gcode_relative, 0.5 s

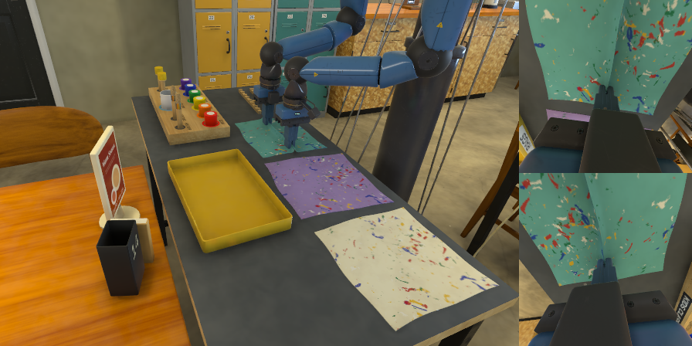R 346 -138 15, 0 -1 -100, 99 15 0, 2. L 321 33 14, 0 0 -100, -99 -15 0, 2. Base. Camera 663 914 509, -23 -81 -54, -97 24 5

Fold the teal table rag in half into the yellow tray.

T1 G91 G1 X1.5 Y-0.8 Z47.8 A0.4 B-0.5 C-0.5 S0.0
T2 G91 G1 X1.6 Y1.3 Z48.3 A0.0 B0.0 C0.0 S0.5
